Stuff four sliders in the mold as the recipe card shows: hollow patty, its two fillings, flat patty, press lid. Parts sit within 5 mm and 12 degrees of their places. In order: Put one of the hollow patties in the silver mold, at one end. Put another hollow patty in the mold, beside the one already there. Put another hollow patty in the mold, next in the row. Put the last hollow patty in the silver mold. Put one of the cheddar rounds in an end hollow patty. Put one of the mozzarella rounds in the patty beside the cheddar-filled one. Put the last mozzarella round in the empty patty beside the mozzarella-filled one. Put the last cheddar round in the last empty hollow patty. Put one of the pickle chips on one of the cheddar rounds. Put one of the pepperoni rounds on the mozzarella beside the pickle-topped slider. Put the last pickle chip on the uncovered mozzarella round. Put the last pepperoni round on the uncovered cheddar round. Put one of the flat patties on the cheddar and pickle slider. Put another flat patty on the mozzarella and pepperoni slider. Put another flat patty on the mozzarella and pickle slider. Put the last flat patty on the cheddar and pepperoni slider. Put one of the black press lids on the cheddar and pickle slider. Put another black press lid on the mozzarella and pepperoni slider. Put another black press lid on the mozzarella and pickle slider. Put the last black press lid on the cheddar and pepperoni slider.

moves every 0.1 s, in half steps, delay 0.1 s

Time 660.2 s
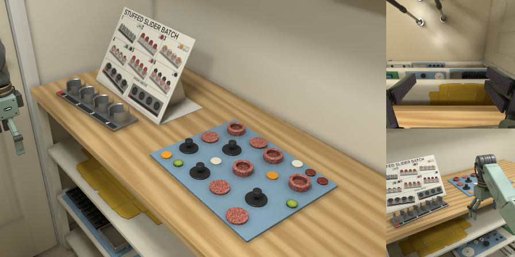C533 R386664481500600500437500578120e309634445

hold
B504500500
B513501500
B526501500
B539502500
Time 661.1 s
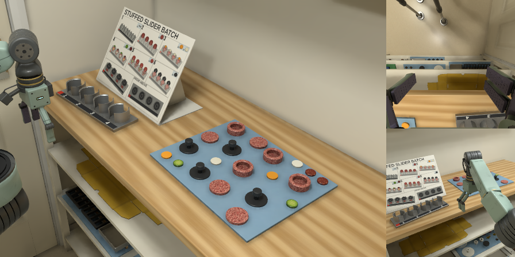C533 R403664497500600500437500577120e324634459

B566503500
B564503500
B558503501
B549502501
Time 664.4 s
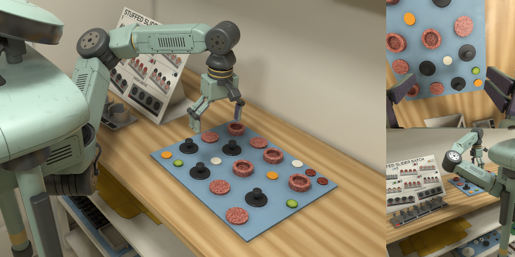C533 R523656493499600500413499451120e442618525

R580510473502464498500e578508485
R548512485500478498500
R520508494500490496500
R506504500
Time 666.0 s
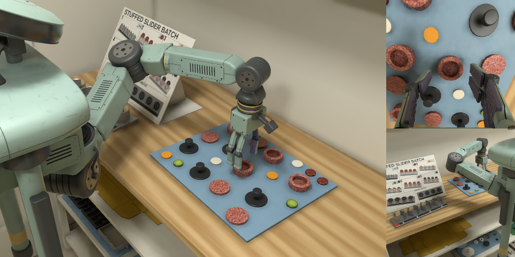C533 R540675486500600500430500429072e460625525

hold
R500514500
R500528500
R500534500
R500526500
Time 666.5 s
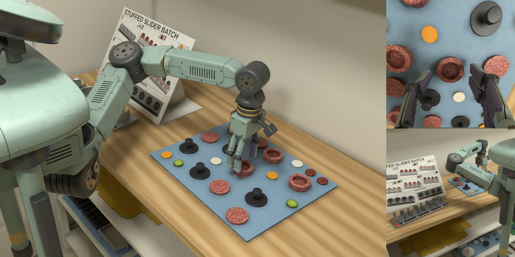C533 R540679486500600500430500429072e460627526

R500516500
R500508500
R500504500
hold
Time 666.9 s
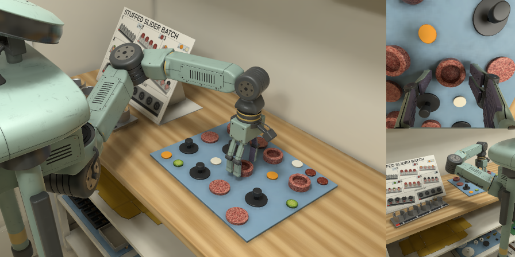C533 R540682486500600500430500429072e460628526

hold
R500500500500500500483
hold
hold
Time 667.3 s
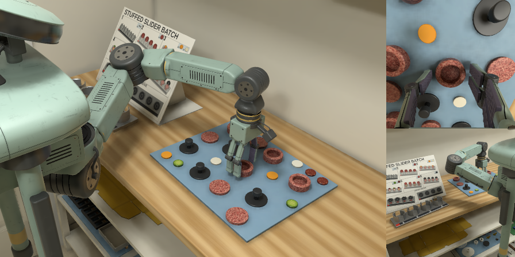C533 R540682486500600500430500429068e460628527

hold
hold
hold
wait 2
R500482500
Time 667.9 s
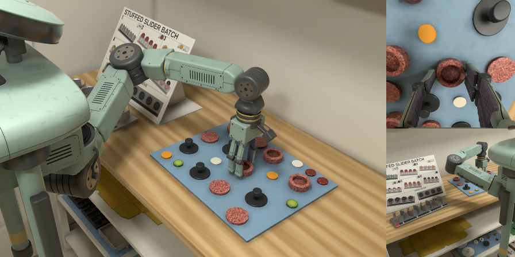C533 R540682486500600500430500429056e460628527

R498460502
R486432510
R470418520
R443434537
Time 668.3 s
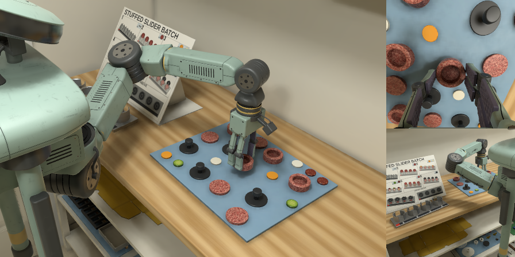C533 R539675487500600500430500429056e458625526

R421462553
R409488561
R407498561
R405500561
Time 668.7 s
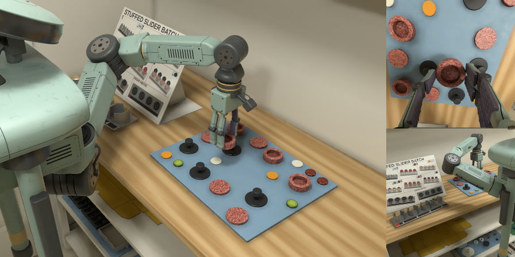C533 R525665496501600500430501429056e442623528

R403500563
R403498565
R405498563
R403498563e396512480
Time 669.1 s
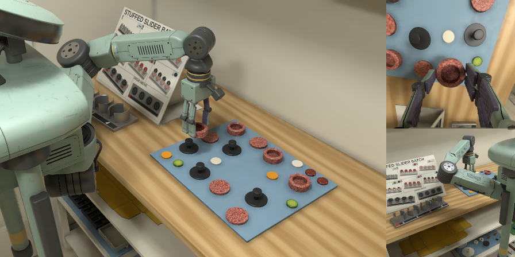C533 R506665509501600500430501429056e421628530

R403500563e395498468
R405498565e401498464
R409498563e409492455
R409500565e417498455
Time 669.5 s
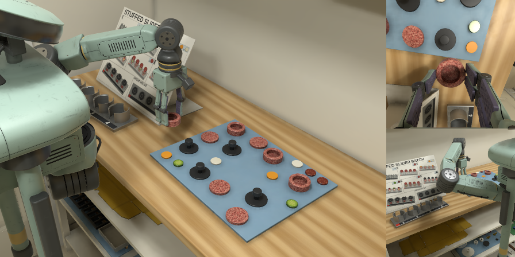C533 R486664522501600500430500429056e399630525

R409500567e425494453
R411500569e433492453
R411500569e443502459
R413500569e454512469
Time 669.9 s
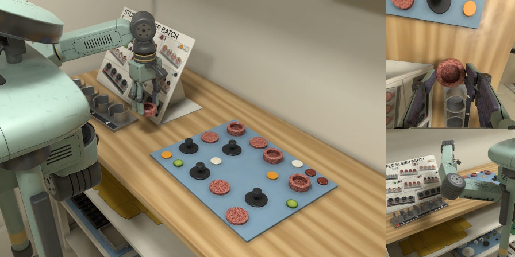C533 R467664536500600500430500429056e383629515

R413502571e459494463
R415502573e467490466
R417500575e478502478
R417502577e484514490
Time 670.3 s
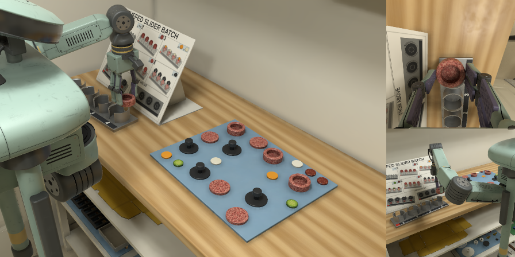C533 R449665551500600500430500429056e374629508

R417504577e488510492
R417504577e494488488
R417502577e500484492
R419500577e504496502
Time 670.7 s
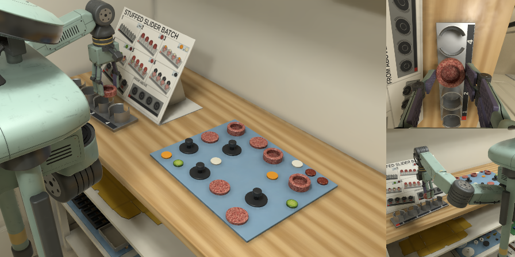C533 R432665567500600499430500429056e372630505

R419502579e510508514
R419504579e516508522
R419504577
R423508575
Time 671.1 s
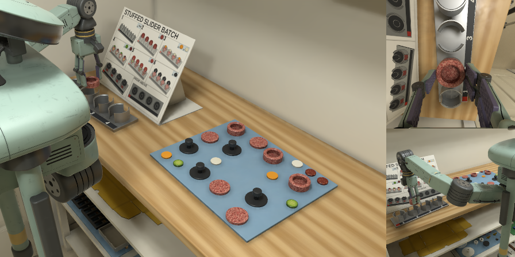C533 R415666583501600499430500429056e373631507

R425514573
R443518559
R467516537
R488508518
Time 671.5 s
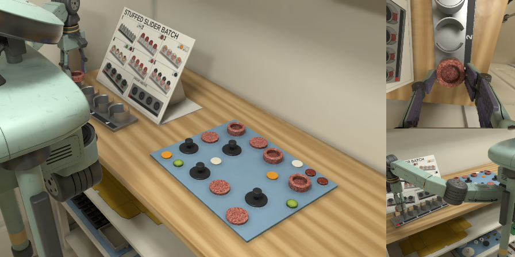C533 R400668597501600499430500429056e379633513

hold
hold
hold
R502506500
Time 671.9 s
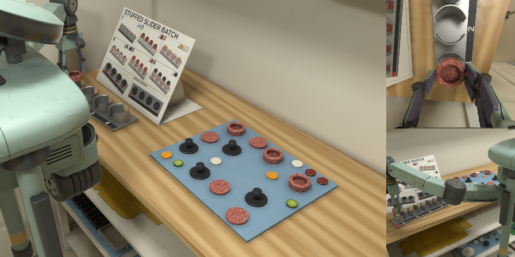C533 R398669599500600500430500429056e380634514

R502514498
R504522498
R504524498
R502524498
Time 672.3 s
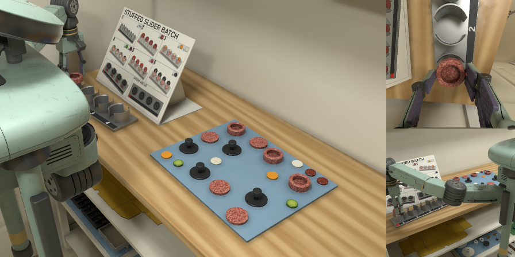C533 R399671599500600500430500429056e379635514

R500520498
R500512500
R500506502500500500516
hold
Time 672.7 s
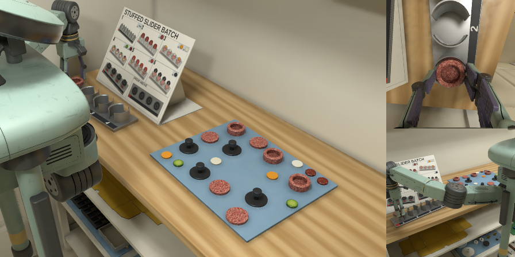C533 R399676598500600500430500429056e377637513

hold
hold
hold
hold
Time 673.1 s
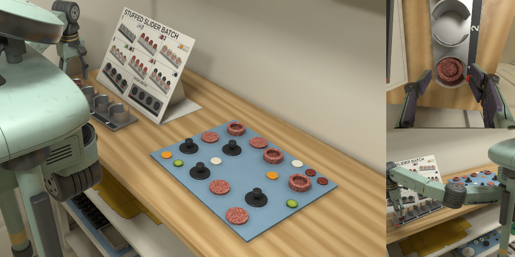C533 R399676599500600500430500429072e378637514

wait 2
R504486494
R512472484
R533468455
R555478425
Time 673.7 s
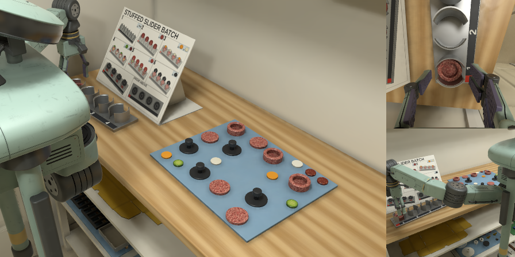C533 R400672597500600500430500429072e377636513

R567488407
R569496405
R569498405
R571500405
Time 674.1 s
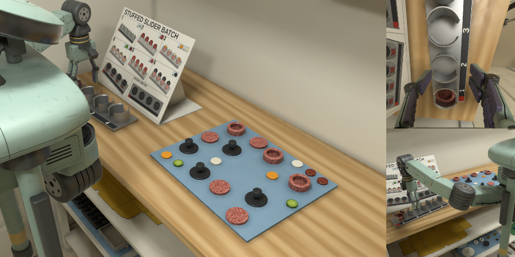C533 R414670578499600501430500429072e369633504

R569498407
R571498405
R571498405
R573500407e498482486
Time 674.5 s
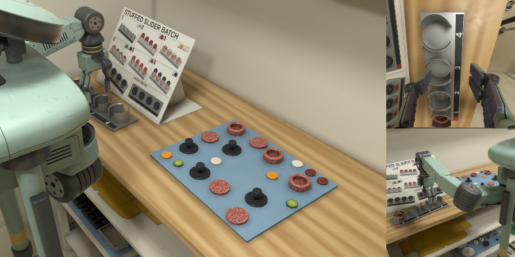C533 R428670559499600501430500429072e365631498

R577500411e506478494
R581500417e514478506
R589500425e528476520
R597500437e541492543
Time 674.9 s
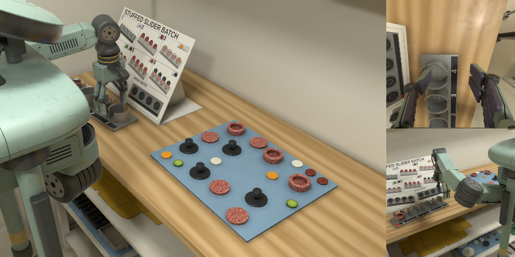C533 R443670541499600501430500429072e366627497

R607500448e557502565
R611502462e569494569
R614504474e583498573
R616504486e593508577
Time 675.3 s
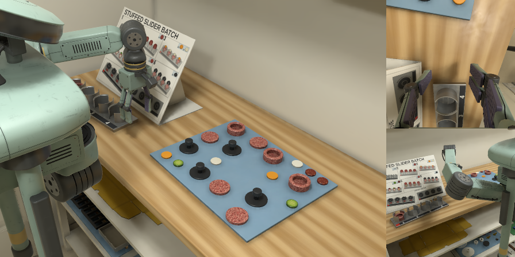C533 R465670531499600500430500429072e377625508

R618504498e601504568
R614504506
R616504512
R616504514
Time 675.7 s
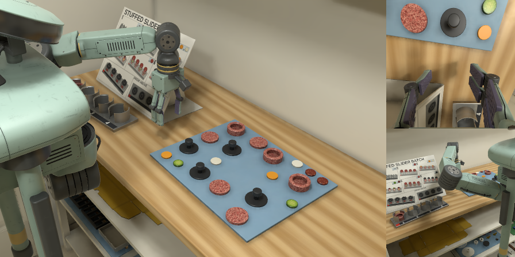C533 R488671531499600500430499429072e398624521

R618504516
R614504516
R614504516
R614504514
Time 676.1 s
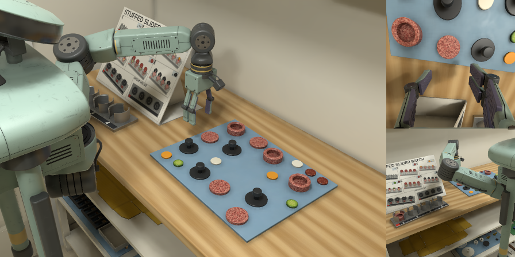C533 R512672534499600499430499429072e421623528

R618508514
R608514516
R584518513
R550518509
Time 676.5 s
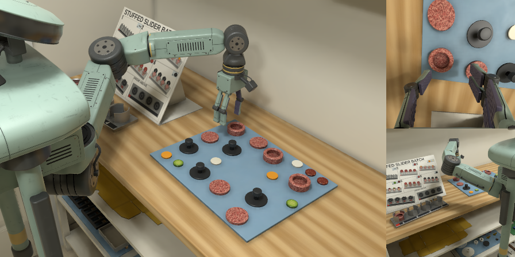C533 R535674536499600499430499429072e445625528

R522510506
hold
hold
hold
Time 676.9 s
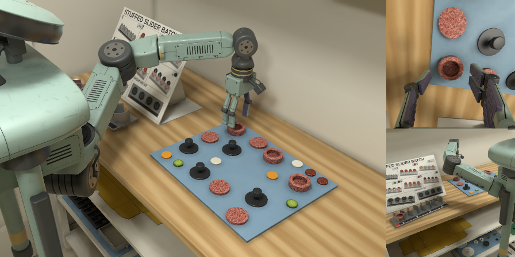C533 R540676537499600500430500429072e451627528

hold
R500514500
R500528498
R500532500
R500524500
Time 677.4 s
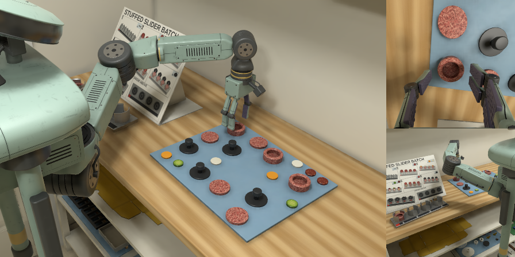C533 R540678537500600500430500429072e451628529

R500516500
hold
hold
R500500500
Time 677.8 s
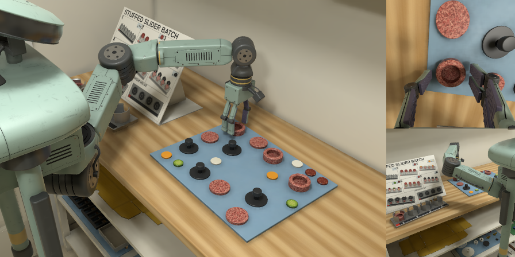C533 R540682537500600500430500429072e450629529

R500500500500500500483
hold
hold
hold
hold
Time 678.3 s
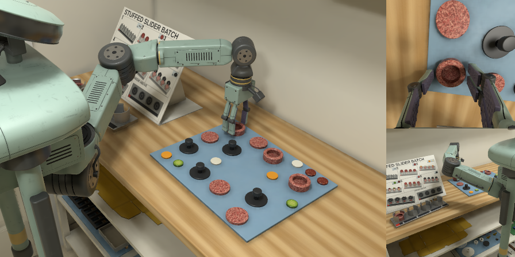C533 R540682537500600500430500429061e450629529

hold
hold
hold
R500484500
R498462500
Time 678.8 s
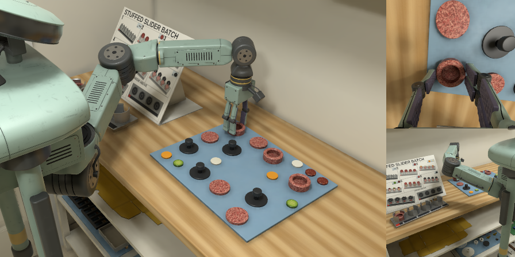C533 R540682537500600500430500429056e450629529

R484434498
R464418495
R434434493
R408460489
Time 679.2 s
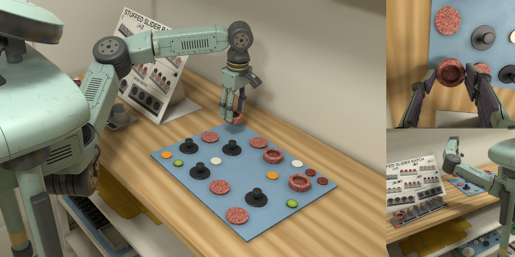C533 R535668536500600500430500429056e448624528

R390486492
R388496490e392520508
R390498490e396528504
R388498490
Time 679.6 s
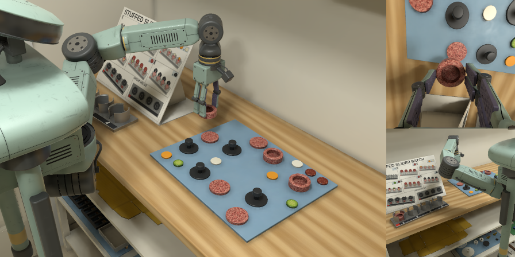C533 R513665534501600501430501429056e427622528

R388498490
R388498492
R386500500e393506464
R386500508e395506458
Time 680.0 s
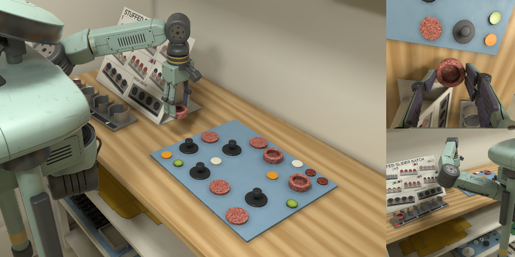C533 R490664533501600501430501429056e406626525

R388498516e405514457
R392500524e415524459
R395502536e423524457
R399502546e433512455
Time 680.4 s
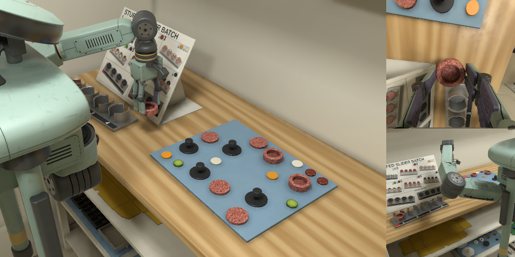C533 R468664536501600501430501429056e386628516

R401502558e443508457
R409502563e457490455
R415504571e469490464
R417502575e478502478
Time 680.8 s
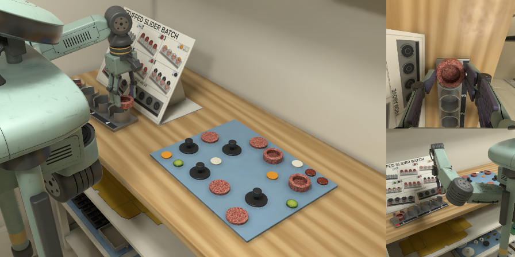C533 R448665548500600500430500429056e374630507

R419504579e486516494
R423504579e492516500
R425504581e500496498
R423504581e506482496
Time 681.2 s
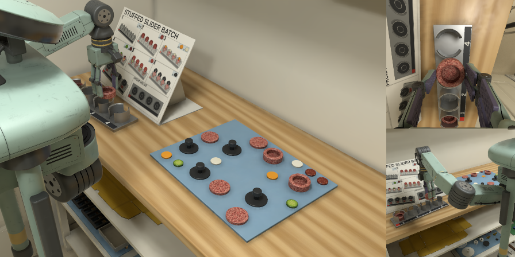C533 R432665564500600499430500429056e370632505

R421508581e508490504
R427514577e510506514
R447518559
R467516537
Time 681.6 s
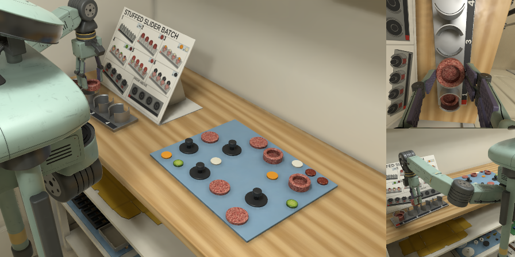C533 R417667580500600499430500429056e372631506

R486508518
hold
hold
hold
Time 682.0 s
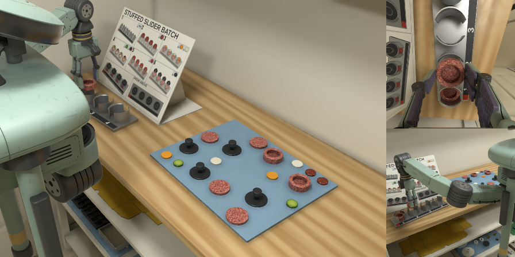C533 R414669584500600500430500429056e373632507

R500508500
R500516500
R500522500
R502522500
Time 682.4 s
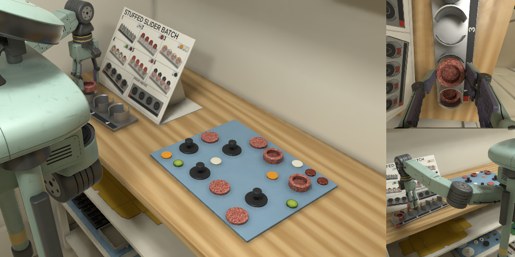C533 R414671584500600500430500429056e372633507

R500522500
R500520500
R500512500
R500506500500500500516
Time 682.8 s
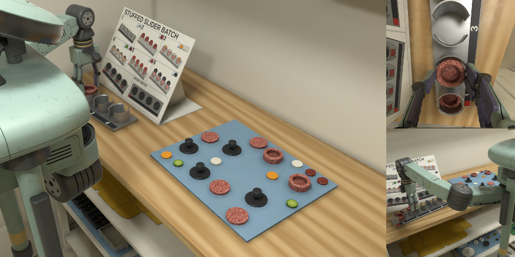C533 R414675584500600500430500429056e371635507

hold
hold
hold
hold
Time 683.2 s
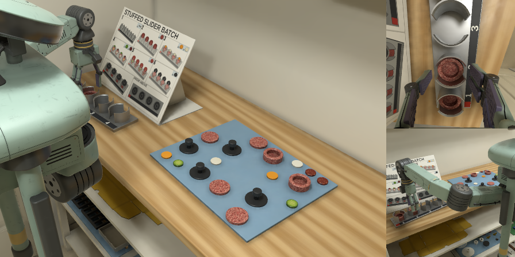C533 R414676584500600500430500429072e371635507

hold
R504486496
R514472486
R541468461
R569478435
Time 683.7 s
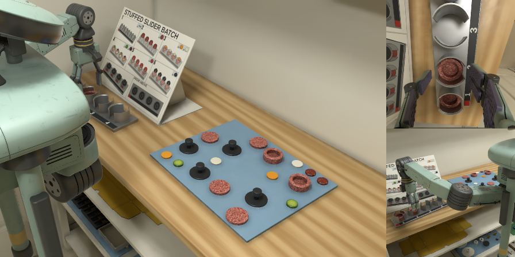C533 R415673583500600500430500429072e371634507

R583490423
R587496419
R589498419
R587498419
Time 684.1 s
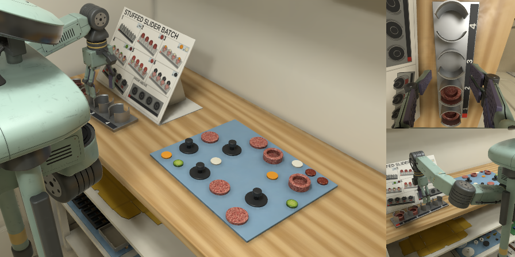C533 R430670568499600501430500429072e370631504

R589498417
R587500419e518476506
R589500419
R589498419e532492528
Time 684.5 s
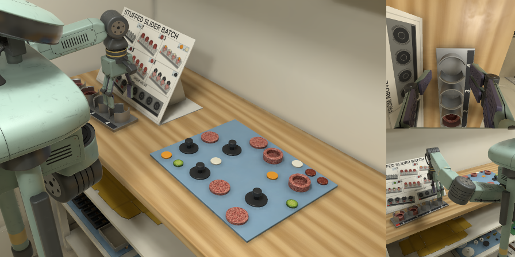C533 R448670551499600501430500429072e373627505

R593498421e541508543
R595500425
R597502431
R599500436e575502553
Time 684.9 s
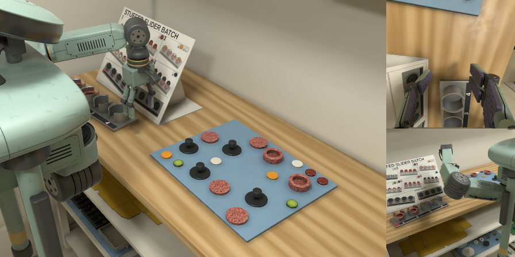C533 R466669535499600501430500429072e381625511

R603502442e583506555
R609502446e595492547
R611502450e605494544
R613502456e613510546
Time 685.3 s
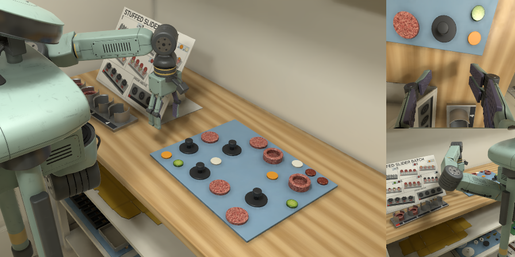C533 R487670523499600500430500429072e398623521

R611506464
R616504468
R618502468
R616504470e620520514
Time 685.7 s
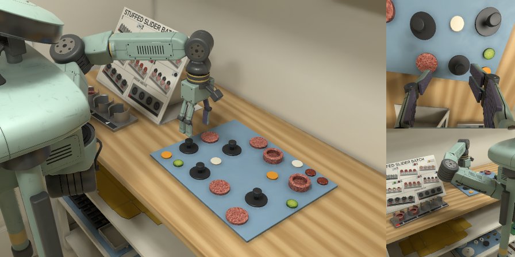C533 R510670515499600500430499429072e422623528

R616504472e620528508
R616506474
R616504474
R614504472
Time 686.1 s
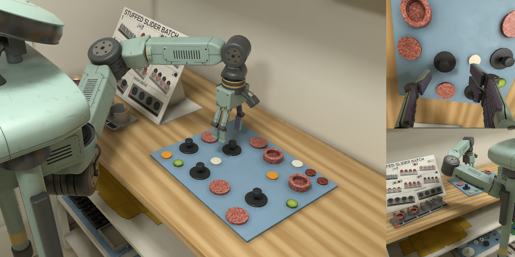C533 R534671509499600500430499429072e448626528

R614510474
R610516476
R584518483
R552518489
